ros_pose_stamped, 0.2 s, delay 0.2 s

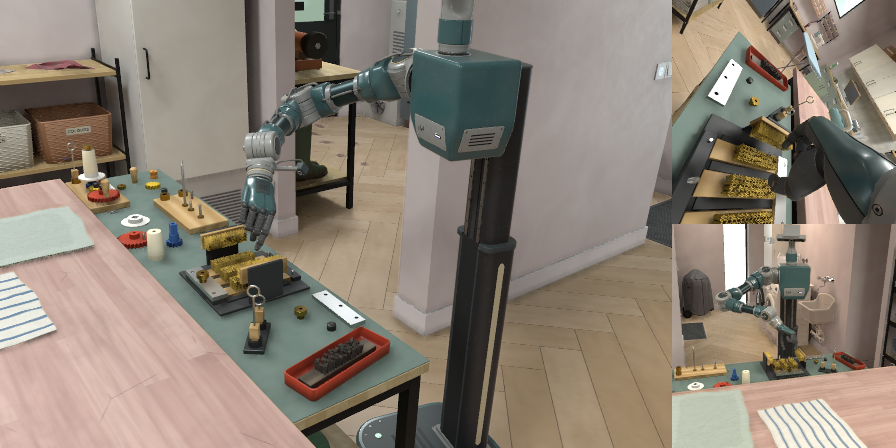R 504 -39 120, 31 6 -95, 9 99 9, 28, tips 15 17 124, 15 76 125, 6 44 72, -10 41 63, -22 40 57. Camera 838 1241 728, -35 -85 -40, -93 37 2
pose: {position: {x: 0.5041, y: -0.0391, z: 0.1197}, orientation: {x: 0.049, y: 0.986, z: 0.038, w: 0.153}}
gripper: {position: 0.0278}
thumb: {thumb_x: 0.0155, thumb_y: 0.0173, thumb_z: 0.1242}
index: {index_x: 0.0148, index_y: 0.0763, index_z: 0.1253}
middle: {middle_x: 0.0060, middle_y: 0.0439, middle_z: 0.0722}
ring: {ring_x: -0.0099, ring_y: 0.0415, ring_z: 0.0632}
little: {little_x: -0.0219, little_y: 0.0399, little_z: 0.0565}

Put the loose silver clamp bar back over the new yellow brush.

pose: {position: {x: 0.4461, y: 0.0304, z: 0.1282}, orientation: {x: 0.305, y: 0.948, z: 0.044, w: 0.082}}
gripper: {position: 0.0280}
thumb: {thumb_x: 0.0156, thumb_y: 0.0172, thumb_z: 0.1242}
middle: {middle_x: 0.0062, middle_y: 0.0437, middle_z: 0.0745}
ring: {ring_x: -0.0099, ring_y: 0.0403, ring_z: 0.0652}
little: {little_x: -0.0218, little_y: 0.0398, little_z: 0.0589}
